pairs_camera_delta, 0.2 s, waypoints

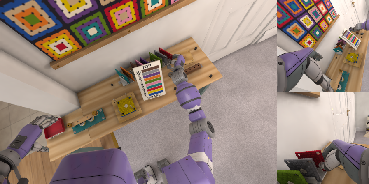R 218 -223 971, -38 -32 87, 70 -72 4, 2, tips 15 38 124, 24 55 126, 6 55 125, -10 40 63. L -339 162 559, 8 18 98, -16 97 -17, 96, tips 15 12 123, 21 -106 124, 4 -106 125, -13 -107 122. Base. Camera 926, -16 -33 -93

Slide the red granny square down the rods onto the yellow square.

R: position x=-9 y=-16 z=-46 grip=-2 thumb thumb_x=+2 thumb_y=+14 thumb_z=-5 index index_x=-1 index_y=-8 index_z=-3 middle middle_x=+0 middle_y=-6 middle_z=-3 ring ring_x=+0 ring_y=+1 ring_z=-5 | L: position x=+0 y=+0 z=+0 rotation rx=+0.0 ry=-0.1 rz=-0.4 | base forward=+0 left=+0 turn_left=+0.0
